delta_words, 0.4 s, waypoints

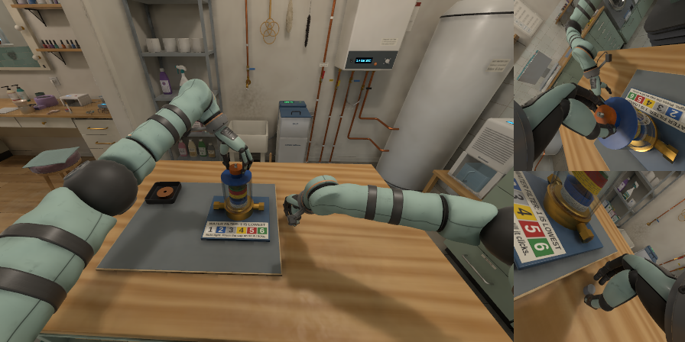R 107 472 406, 0 100 0, -32 0 95, 29, tips 13 18 104, 18 60 105, 3 61 105. L -60 309 449, 0 100 1, -94 -1 34, 33, tips 14 -16 105, 19 -62 106, 3 -61 106. Base. Head 1 28. Camera 499, 0 58 81, 100 0 0

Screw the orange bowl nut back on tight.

R left 1 down 15 tipaway 0 open 1t500500500i500500500m500499500 L left 1 near 1 ccw 40 open 13t499506499i500493500m500493500 B500500500
